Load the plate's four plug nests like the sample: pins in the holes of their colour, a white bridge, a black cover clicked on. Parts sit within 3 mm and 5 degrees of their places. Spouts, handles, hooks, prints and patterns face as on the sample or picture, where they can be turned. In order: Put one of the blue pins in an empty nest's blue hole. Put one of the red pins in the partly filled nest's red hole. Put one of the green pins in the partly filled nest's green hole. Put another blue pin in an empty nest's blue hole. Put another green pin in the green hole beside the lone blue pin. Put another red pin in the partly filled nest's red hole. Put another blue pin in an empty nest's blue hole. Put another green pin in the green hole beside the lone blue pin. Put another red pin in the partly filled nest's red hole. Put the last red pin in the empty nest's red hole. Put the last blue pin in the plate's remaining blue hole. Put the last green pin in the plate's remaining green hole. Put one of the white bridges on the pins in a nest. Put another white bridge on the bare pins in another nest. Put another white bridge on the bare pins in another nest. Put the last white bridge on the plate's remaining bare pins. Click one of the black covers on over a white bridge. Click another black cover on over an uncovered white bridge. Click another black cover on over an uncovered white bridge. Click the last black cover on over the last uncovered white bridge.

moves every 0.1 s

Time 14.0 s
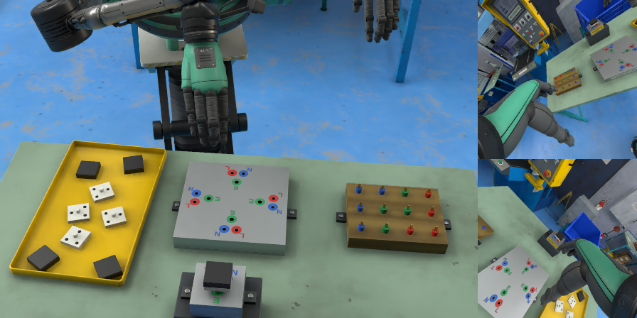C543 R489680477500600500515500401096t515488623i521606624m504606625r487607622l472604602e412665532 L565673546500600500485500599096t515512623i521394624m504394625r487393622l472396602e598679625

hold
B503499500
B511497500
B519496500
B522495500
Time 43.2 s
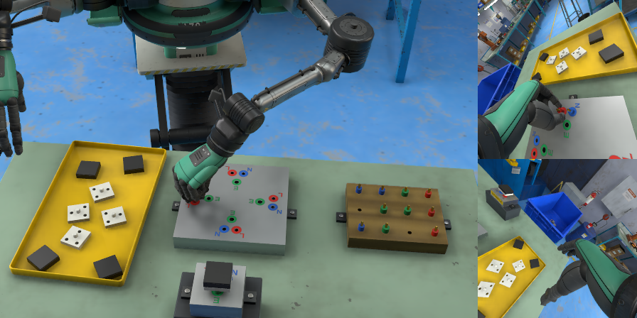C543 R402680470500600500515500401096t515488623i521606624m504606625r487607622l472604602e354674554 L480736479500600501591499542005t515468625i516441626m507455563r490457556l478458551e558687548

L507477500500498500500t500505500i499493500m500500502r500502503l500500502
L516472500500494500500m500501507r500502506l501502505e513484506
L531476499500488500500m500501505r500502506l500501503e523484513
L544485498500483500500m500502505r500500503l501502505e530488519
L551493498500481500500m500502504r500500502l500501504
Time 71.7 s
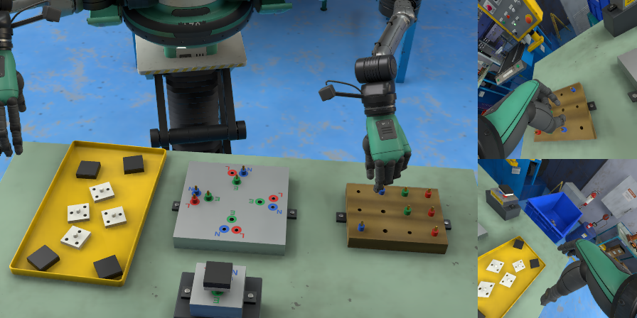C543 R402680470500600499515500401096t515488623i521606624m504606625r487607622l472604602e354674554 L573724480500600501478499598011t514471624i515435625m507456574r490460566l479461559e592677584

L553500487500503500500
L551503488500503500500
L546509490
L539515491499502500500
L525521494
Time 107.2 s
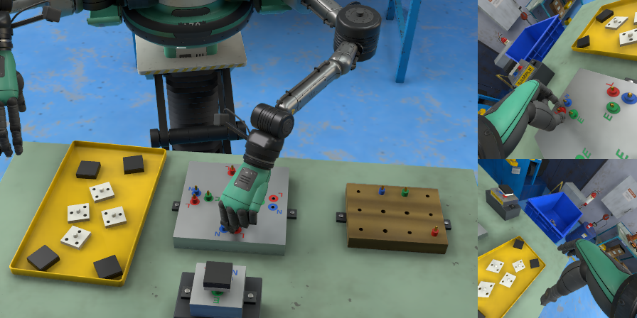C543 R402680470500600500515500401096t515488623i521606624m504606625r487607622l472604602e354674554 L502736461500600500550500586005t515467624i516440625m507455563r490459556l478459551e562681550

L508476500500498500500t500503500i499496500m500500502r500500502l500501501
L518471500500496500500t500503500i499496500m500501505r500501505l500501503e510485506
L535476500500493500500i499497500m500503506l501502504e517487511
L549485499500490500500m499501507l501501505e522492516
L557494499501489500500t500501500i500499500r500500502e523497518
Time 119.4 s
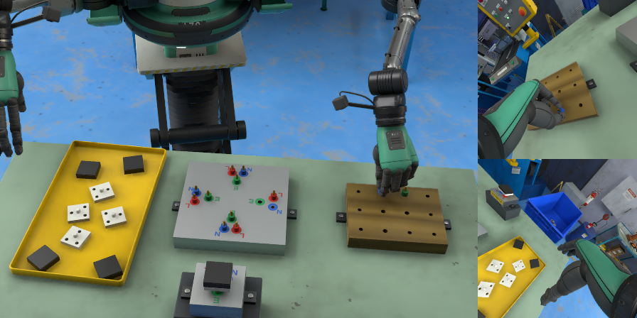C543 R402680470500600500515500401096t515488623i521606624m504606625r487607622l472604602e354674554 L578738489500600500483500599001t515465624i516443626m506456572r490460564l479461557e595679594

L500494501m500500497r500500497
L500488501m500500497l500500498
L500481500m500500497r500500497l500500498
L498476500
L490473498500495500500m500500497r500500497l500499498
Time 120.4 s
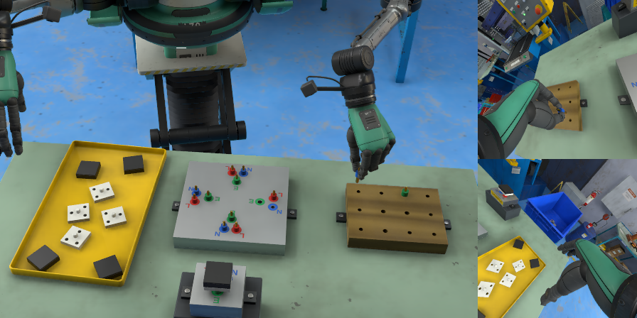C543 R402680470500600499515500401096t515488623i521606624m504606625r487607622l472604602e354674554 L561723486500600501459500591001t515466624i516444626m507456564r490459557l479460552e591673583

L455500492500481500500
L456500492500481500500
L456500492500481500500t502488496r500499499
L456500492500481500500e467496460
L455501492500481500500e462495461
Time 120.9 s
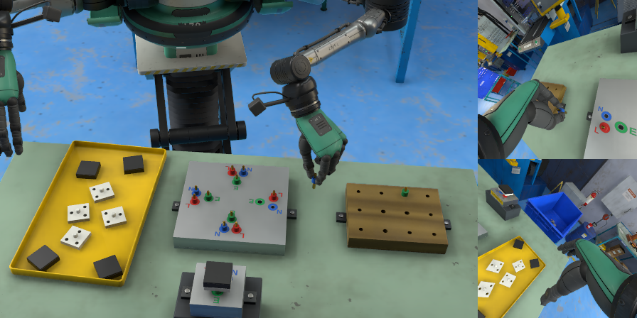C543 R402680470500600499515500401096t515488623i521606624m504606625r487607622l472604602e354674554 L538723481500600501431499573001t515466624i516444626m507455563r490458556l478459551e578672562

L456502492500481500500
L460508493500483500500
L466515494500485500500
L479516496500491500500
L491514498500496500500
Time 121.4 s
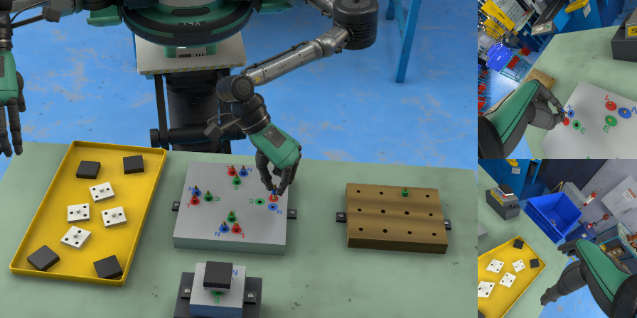C543 R401681470500600500515500401096t515488623i521606624m504606625r487607622l472604602e354674554 L520728477500600501414500551001t515466624i516444626m507455563r490458556l478459551e560674548

L499508500
hold
L500500500
hold
hold
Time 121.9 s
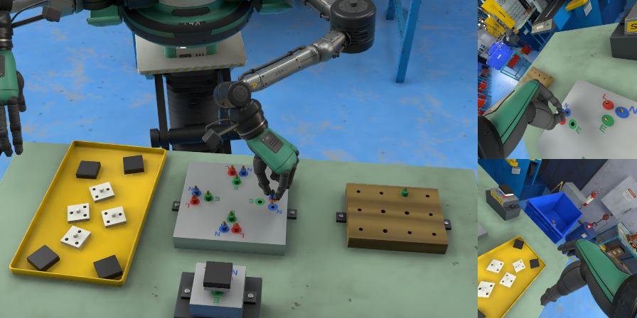C543 R402680470500600499515500401096t515488623i521606624m504606625r487607622l472604602e354674554 L520730477500600501414500551001t515466624i516444626m507455563r490458556l478459551e559675548

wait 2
L501500500
L501501500499500499500
L501503499
L500505500
L500506500
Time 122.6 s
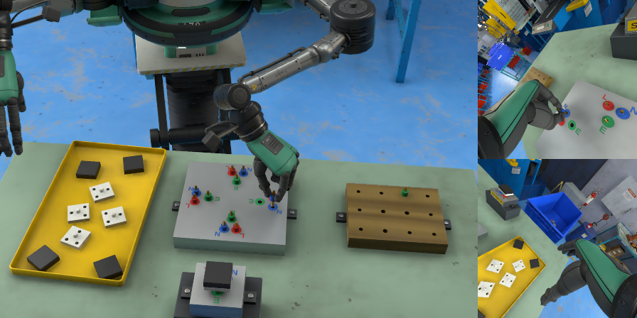C543 R402680470500600499515500401096t515488623i521606624m504606625r487607622l472604602e354674554 L520732477501600500414501551001t515466624i516444626m507455563r490458556l478459551e559676547

L500506500
L500505500
L500505501
L500506501e499499499
L500506500
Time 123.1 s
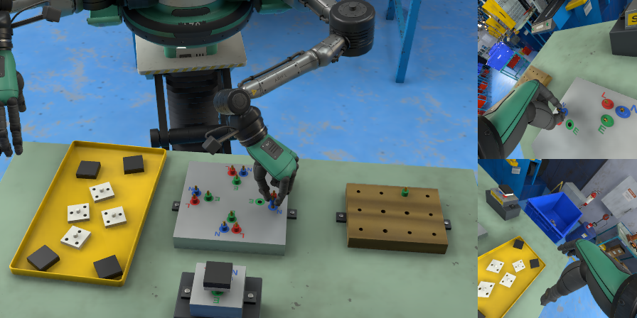C543 R402680470500600499515500401096t515488623i521606624m504606625r487607622l472604602e354674554 L520735477501600500414501551001t515466624i516444626m507455563r490458556l478459551e559677547

L499505500
L500505500
L500504501
hold
hold
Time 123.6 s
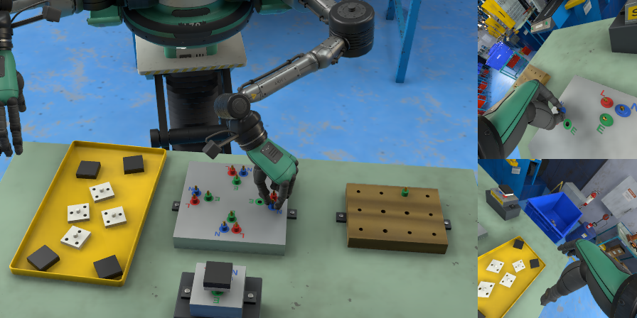C543 R402680470500600499515500401096t515488623i521606624m504606625r487607622l472604602e354674554 L520737477501600500414501551001t515466624i516444626m507455563r490458556l478459551e559677547

hold
Lt501493498i501508497
L500498500t500499500i500501500
Lt500501500i500499500
L500497500t500501500i500499500
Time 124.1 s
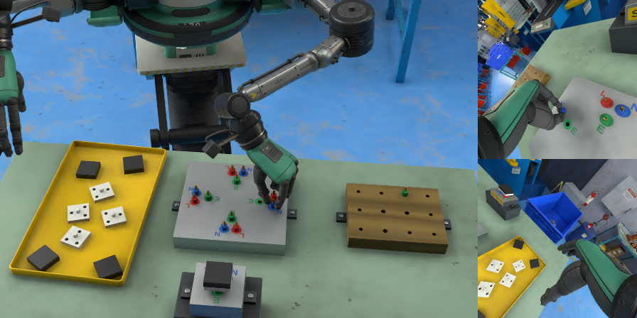C543 R402680470500600499515500401096t515488623i521606624m504606625r487607622l472604602e354674554 L520737477501600500414501551004t515467625i516442627m507455563r490458556l478459551e559677547

L500493500t500502500i500498500
L501486500t500502500
L507477501500502500500t500507500i499491499m500501503r500501502l500501501
L516472503500506501500m500500504r500501504l500501503
L533476505500511501500t500503500m500501508l501503504
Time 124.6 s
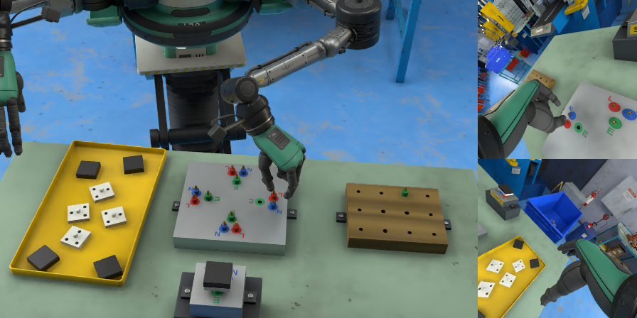C543 R401680470500600500515500401096t515488623i521606624m504606625r487607622l472604602e354674554 L524727477500600500417500555014t515474625i515434626m507456566r490459559l478460553e562674549

L547485507500516501500i500498500r500501506l501501505e543490533
L555493508500519500500m500499504
L556497509500520500500m500500502r500501504l500500503
L555500509501520500500m499500502
L555499508501520500500r500500502l500500502
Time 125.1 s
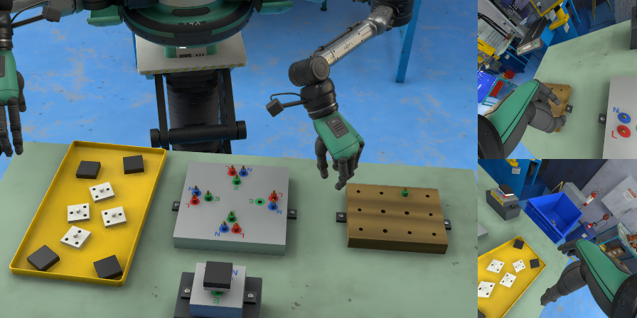C543 R402680470500600500515500401096t515488623i521606624m504606625r487607622l472604602e354674554 L552725482500600501440499580013t515473625i515433626m506456572r490460564l479461558e584673569

L555500508500520500500m500500502
L555500508500520500500m500500502
L555500508500520500500e517501540
L554501508500519500500
L550506507500518500500l500500501
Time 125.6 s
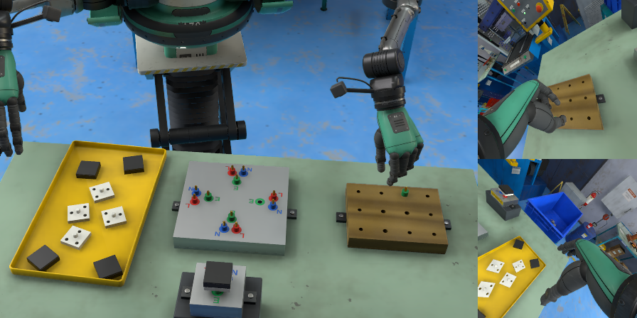C543 R402680470500600499515500401096t515488623i521606624m504606625r487607622l472604602e354674554 L579725487500600500470500595013t515473625i515433626m506456574r490460566l479461559e594675590

L542514506500516500500
L528521504500511500500
L514526503
L504523501500502500500
L500518500
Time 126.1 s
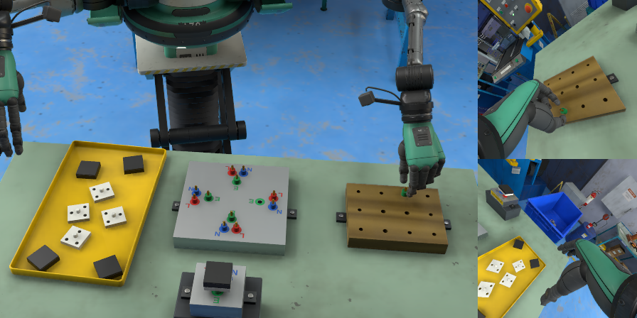C543 R402680470500600500515500401096t515488623i521606624m504606625r487607622l472604602e354674554 L590735488500600500483500599013t515473625i515433626m506456574r490460566l478461560e595678595

L499510500
hold
hold
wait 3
L500501500
L500502500t500496500i500504500
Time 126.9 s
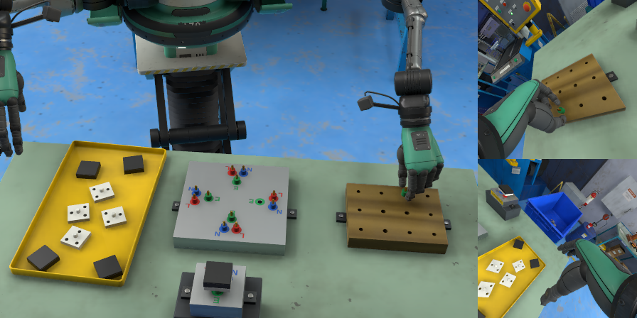C543 R402680470500600499515500401096t515488623i521606624m504606625r487607622l472604602e354674554 L590738488500600500483500599013t515473625i515433626m506456574r490460566l478461560e595678595

Lt500494500i500506500
Lt500494500i500506500
Lt500494500i500507500
Lt500495500i501507500
Lt500497500
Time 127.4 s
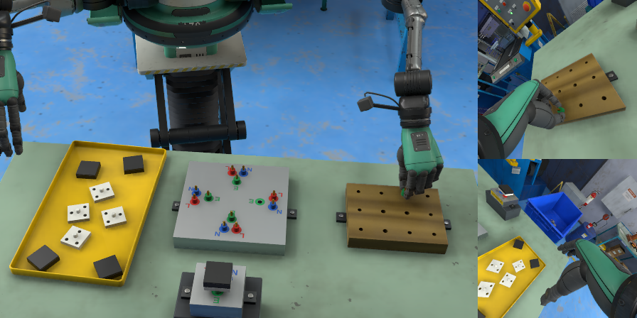C543 R402680470500600499515500401096t515488623i521606624m504606625r487607622l472604602e354674554 L590738488500600500483500599003t515467625i516441627m506456574r490460566l478461560e595679595

Lt501495498i501506498l501500499
Lt501490496i501509496m500500497r500500498l501500498
L500499500t502487495i502512495r500500497l501500497
L500494500m500500497
L500488501m500500497r500500497l501500497
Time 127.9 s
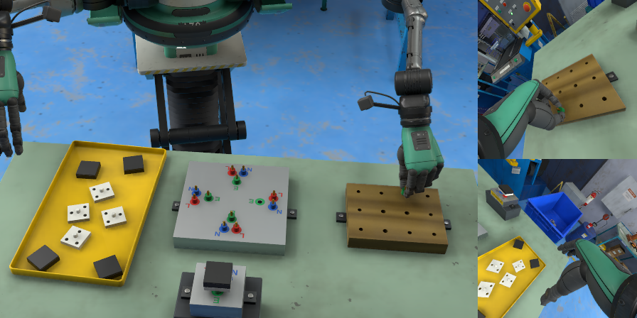C543 R402680470500600500515500401096t515488623i521606624m504606625r487607622l472604602e354674554 L590736488500600500483500599002t515466624i516442626m506456571r490460563l479461557e595678595

L500481501m500500497r500500497
L499476500m500500497l500500498
L495473500m500500497r500500497l500500498
L487473499
L472477498501501499500t501489497m500500497r500499497l500499498
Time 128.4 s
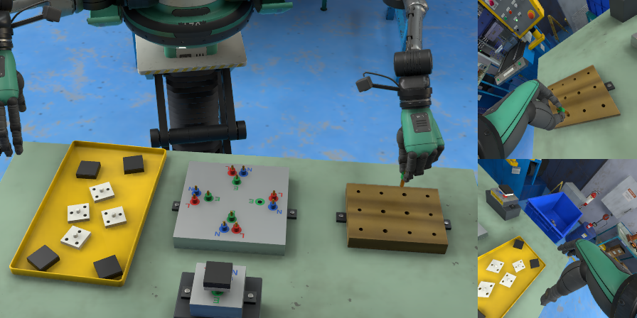C543 R402680470500600499515500401096t515488623i521606624m504606625r487607622l472604602e354674554 L586724488500600500483500599002t515465624i516442626m506456567r491460559l479461554e595677595

L457483496501502499500e497492488
L448492496m500500497l500499498e495493483
L446497496500502500500r499499499e494496481
L445499496e493496480
L446500496500502501500e491495477
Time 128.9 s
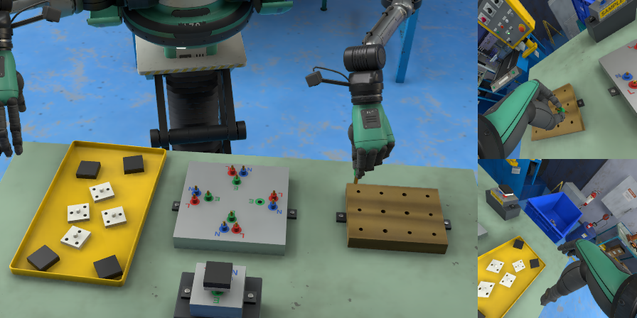C543 R402680470500600499515500401096t515488623i521606624m504606625r487607622l472604602e354674553 L560721485500600501486499599002t515466624i516442626m506456564r490459557l479459552e593674587

L445499496500502501500t502488496m500499499r500499499l500499499
L445500496500502500500
L445500495500502500500
L446500495
L447501496499502501500e480497470
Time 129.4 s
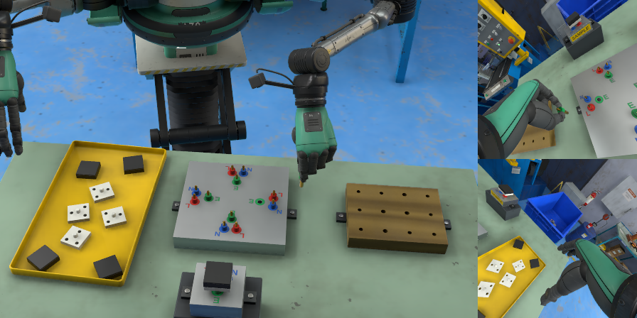C543 R402680470500600500515500401096t515488623i521606624m504606625r487607622l472604602e354674554 L532721482500600501490499599002t515466624i516442626m506455563r490458556l478458551e585672572

L449503497e478496471
L455508497500502500500e479499474
L463513497e481503478
L478517498500501500500e489507487
L491514499e494505494
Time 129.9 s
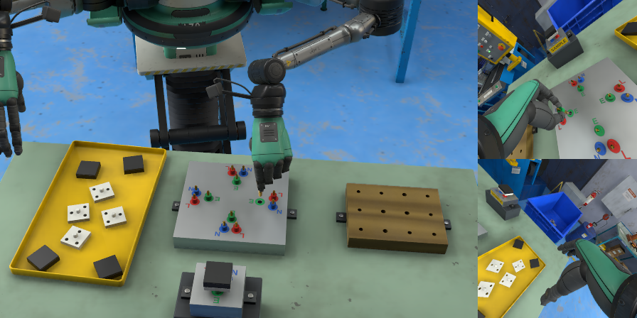C543 R401681470500600500515500401096t515488623i521606624m504606625r487607622l472604602e354674553 L513727480500600501492499600002t515466624i516442626m506455563r490458556l478458551e576673560

L499509500
hold
hold
hold
hold
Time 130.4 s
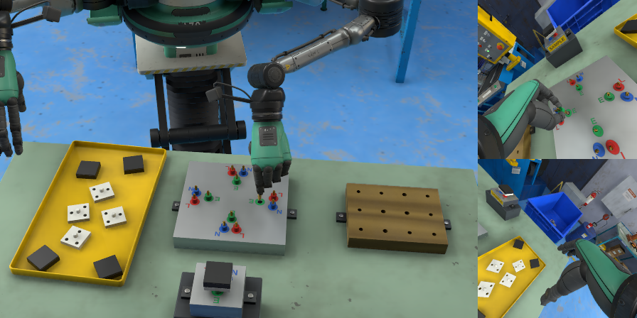C543 R402680470500600500515500401096t515488623i521606624m504606625r487607622l472604602e354674554 L513729480500600501492499600002t515466624i516442626m506455563r490458556l478458551e576673560

hold
hold
L501500500499500500500
L501501500498500500500
L500503500498500499500
L500505500
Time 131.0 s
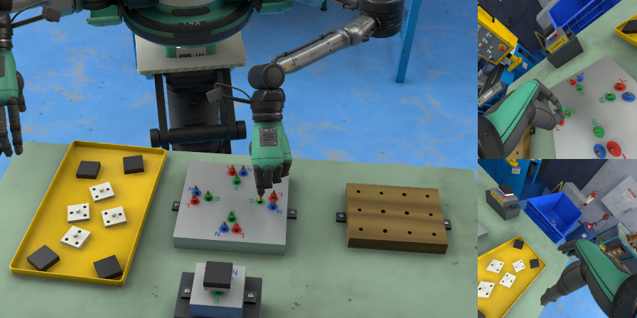C543 R402680470500600499515500401096t515488623i521606624m504606625r487607622l472604602e354674554 L514730480501600499492501600002t515466624i516442626m506455563r490458556l478458551e576674560

L500506500
L500506500
L500505500
L500505501
L500506501
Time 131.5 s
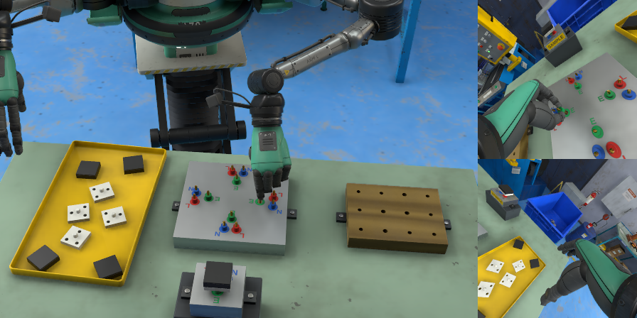C543 R402680470500600499515500401096t515488623i521606624m504606625r487607622l472604602e354674554 L514733480501600499492501600002t515466624i516442626m506455563r490458556l478458551e576675560

L500506501
L500506500
L500505500
L500506500
L499505500
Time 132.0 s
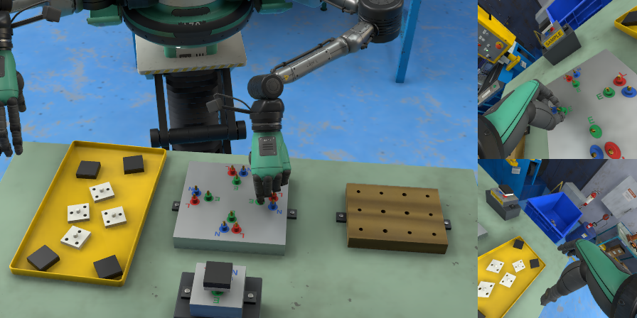C543 R402680470500600499515500401096t515488623i521606624m504606625r487607622l472604602e354674554 L514736480501600499492501600002t515466624i516442626m506455563r490458556l478458551e576677560

L499505500
hold
hold
hold
Lt501493498i501507497r500499500
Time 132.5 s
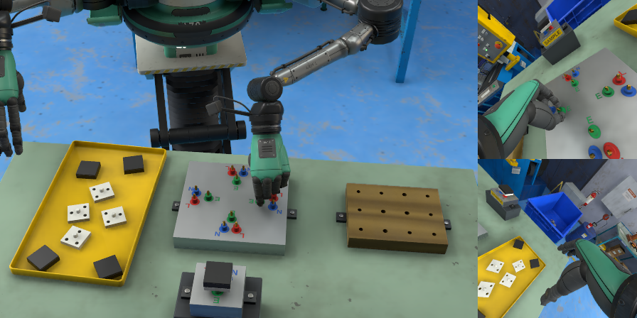C543 R402680470500600499515500401096t515488623i521606624m504606625r487607622l472604602e354674554 L513737480501600499492501600002t515466624i516442626m506455563r490458556l478458551e576677560

L500498500t500499500i500501500r500499500
Lt500501500i500499500r500501500
L500497500t500501500i500499500r500501500
L501493501t500502500i500498500
L501487501t500502500i499497500
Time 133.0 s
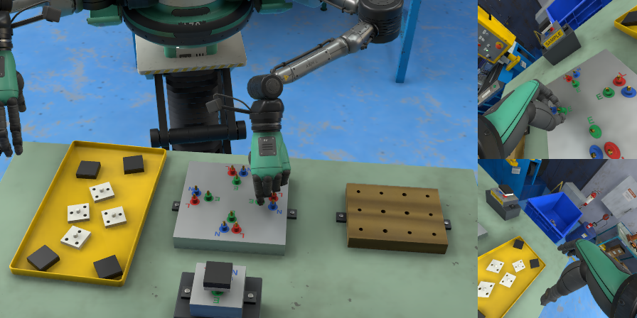C543 R402680470500600500515500401096t515488623i521606624m504606625r487607622l472604602e354674554 L514735480501600499492501600006t515468624i516440626m506455563r490458556l478458551e576677560

L502477501t500506500i499493500m500501503r500501502l500501502
L506468501t500504500r500501506l500501503e503484504
L519463501500499500500m500501507l501502506
L532465502i500499500m500500504l500501504
L544473502501499500500r500500502
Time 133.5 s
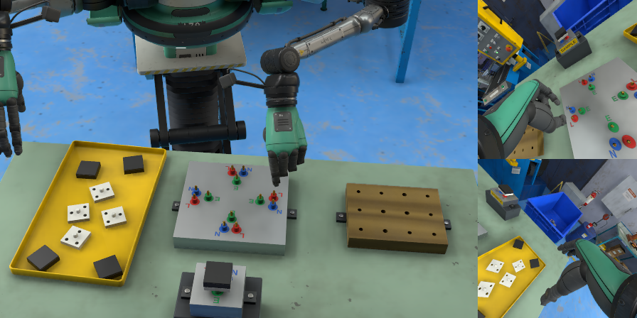C543 R401680470500600500515500401096t515488623i521606624m504606625r487607622l472604602e354674554 L522719481501600498491502600013t515472624i515433626m506456569r490459562l478460556e580671565

L551483503501499500500m500500502r500500502l500500502
L554489503501498500500m500500502
L554492503m500500502r500500502e518501529
L554492503501498500500m500500502r500500502l500500502e515500527
L554492503m500500502e513500526
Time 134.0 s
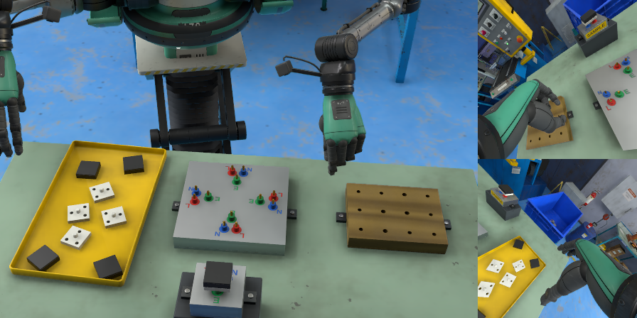C543 R402680470500600500515500401096t515488623i521606624m504606625r487607622l472604602e354674554 L550714483500600500488500599013t515473624i515433626m506456572r490460565l478461559e589671579

L553491503m500500502r500500502e511502524
L554492504500499500500m500500502l501500501e509501522
L554493504501498500500
L553492503
L549493503500498500500
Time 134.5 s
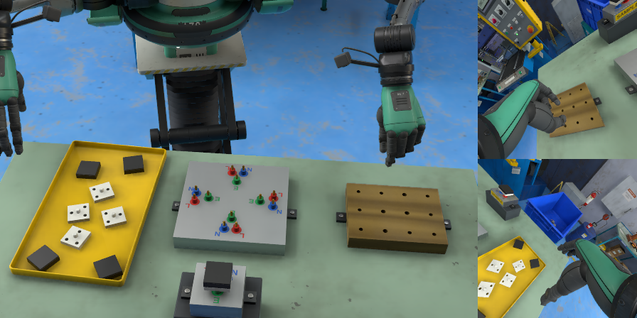C543 R402680470500600499515500401096t515488623i521606624m504606625r487607622l472604602e354674554 L577710485500600500486500599013t515473624i515433626m507456574r490460566l479461560e594672590

L543493502
L531496501
L519497501
L509499501
hold
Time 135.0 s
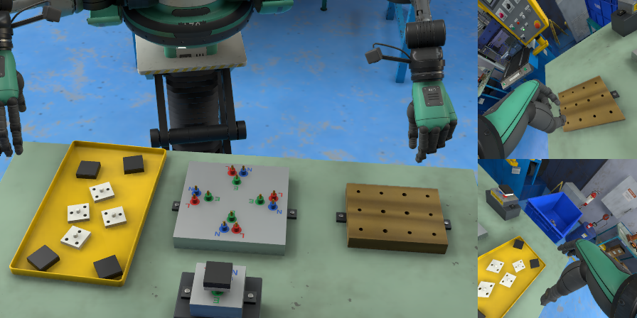C543 R402680470500600499515500401096t515488623i521606624m504606625r487607622l472604602e354674554 L589708486500600500485500599013t515473624i515433626m507456574r490460566l479461560e595673593

hold
L499499500
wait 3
L499500500
hold
L499500500501500500500
hold
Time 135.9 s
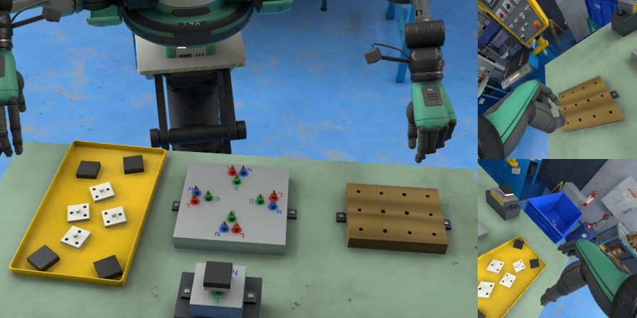C543 R402680470500600499515500401096t515488623i521606624m504606625r487607622l472604602e354674554 L589709486500600500485500599013t515473624i515433626m507456574r490460566l479461560e594672593

L500499500
hold
Ri501500500r500492501l500499501
Ri502500500m501500500r500462496l502480507
Rm502500500r502437471l505448498
Ri502500500m502500500r502446450l507437471
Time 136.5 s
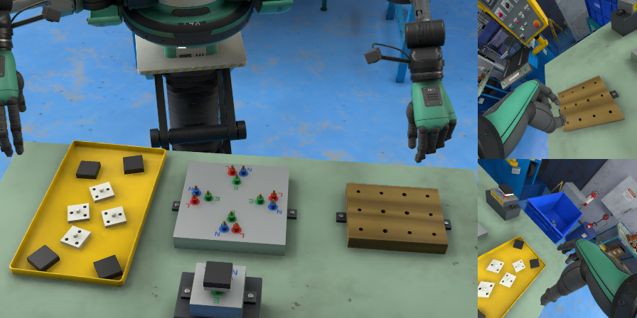C543 R402680470500600499515500401096t515488623i523605624m505606625r487567616l474581609e354674554 L589708486500600501485499599013t515473624i515433626m507456574r490460566l479461560e594672592

Rr502472451l505458452
Rr501495472
Rl500500482
Rr500501497
Rr500500498l501500498
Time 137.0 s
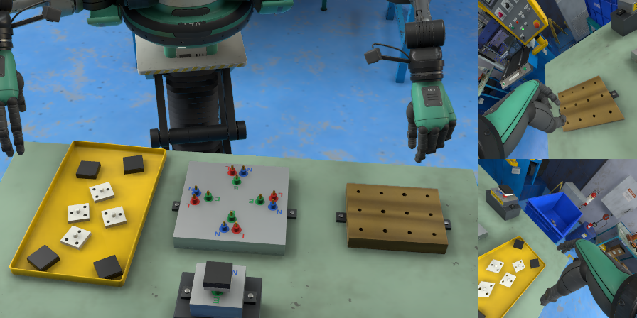C543 R402680470500600499515500401096t515488623i524605624m506606625r490540567l478539561e354674554 L589708486500600501485499599013t515473624i515433626m507456574r490460566l479461560e594672592

R502500500500500498500
R506500501500501495500
R511500502501502491500
R516500502502502488500
R521499503502503484500e498498503
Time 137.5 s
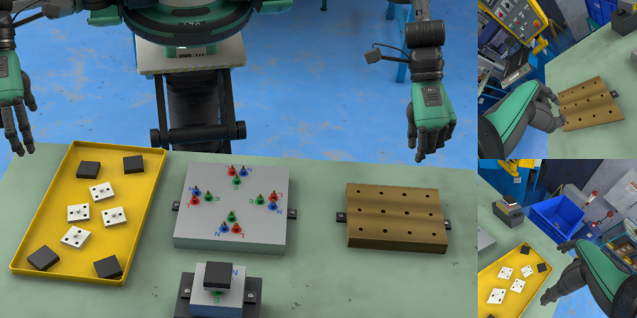C543 R407680471513599501513499401096t515488623i524605624m506606625r490540566l479539560e354675554 L589708486500600501485499599013t515473624i515433626m507456574r490460566l479461560e594672592

R525498504503504480500e496497506
R528496506505505476500e496498506
R531494507507506472500e496500506
R533490508510508468500e495500508
R533485509513509464500e494500510
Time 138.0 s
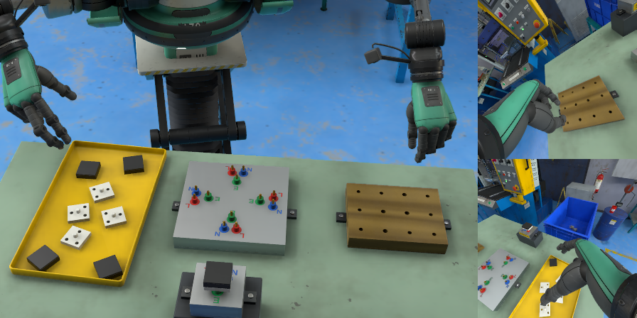C543 R425677474558581508503508400096t515488623i524605624m506606625r490540566l479539560e352674557 L589708486500600501485499599013t515473624i515433626m507456574r490460566l479461560e594673592

R532479509516511460500e494500510
R529475508520512457500e495501509
R525469506524514454500e494500510
R518464502529515452500e493500513
R508462498534516449500e494502512
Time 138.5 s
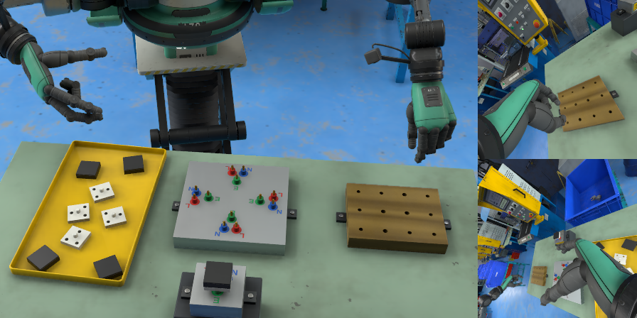C543 R439659477599511508502547412096t515488623i524605624m506606625r490540566l479539560e349674562 L589708486500600501485499599013t515473624i515433626m507456574r490460566l479461560e594673592

R497462492538516446500e493502513
R486466485541516444500e494502513
R478470480543515444500e495503511
R472477477543513444500e495501509
R473486476541511446500
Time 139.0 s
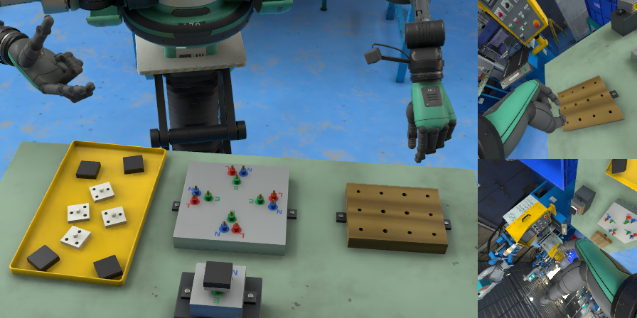C543 R428641467564434461550574456096t515488623i524605624m506606625r490540566l479539560e346675568 L589708486500600501485499599013t515473624i515433626m507456574r490460566l479461560e594673592

R477492476538509451500
R485499477534507456500
R492506479532507460500
R496515480533507464500
R498522481535507466500e505495491
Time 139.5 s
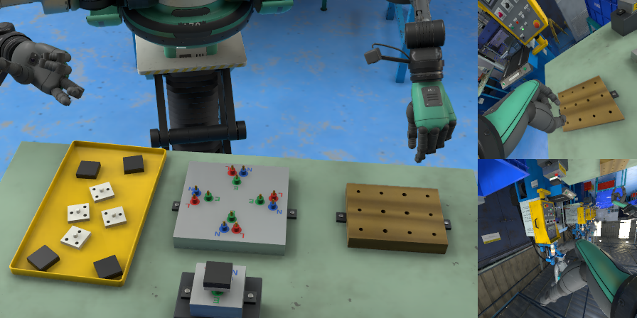C543 R420644453507446416591538483096t515488623i524605624m506606625r490540566l479539560e347675566 L589708486500600501485499599013t515473624i515433626m507456574r490460566l479461560e594672592

R499529483536507468500e505499489
R501539486539508470500e506501487
R503541490540509473500e507498486
R505547496541509477500
R504553502541508483500
